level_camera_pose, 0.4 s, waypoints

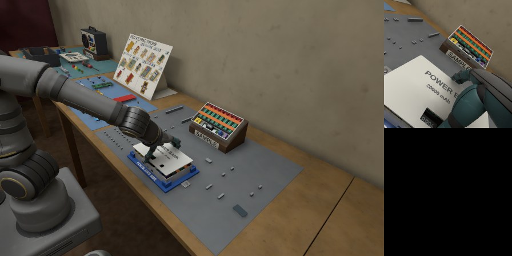R -74 463 591, -10 98 15, 74 -3 67, 81, tips 13 -18 98, 18 98 100, 4 97 102. Base. Camera 508, 3 52 86, 100 -6 0
R482616398490598515574497567081t500500500i500500500m500500500 B500500500

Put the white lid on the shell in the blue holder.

R482615398t498508503i499488505m499494502
